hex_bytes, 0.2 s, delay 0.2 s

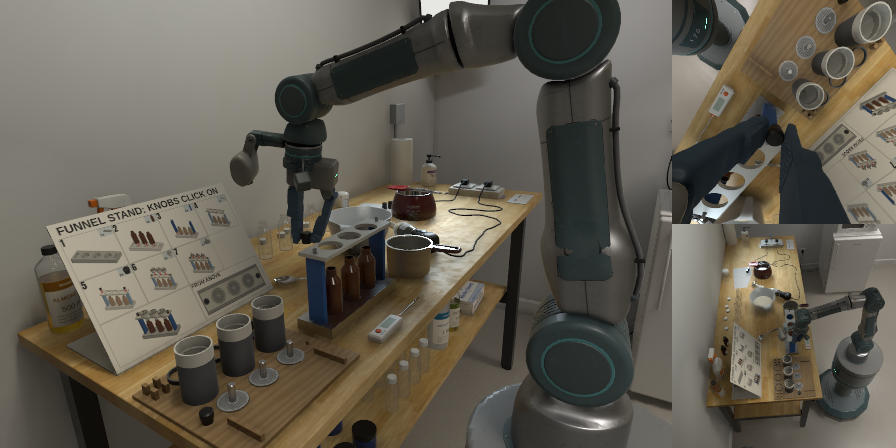R -75 255 780, -10 98 15, -97 -13 22, 20. Base. Camera 484, -1 29 96, 100 4 0

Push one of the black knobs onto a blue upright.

5DA74D835800800800FFF800800800
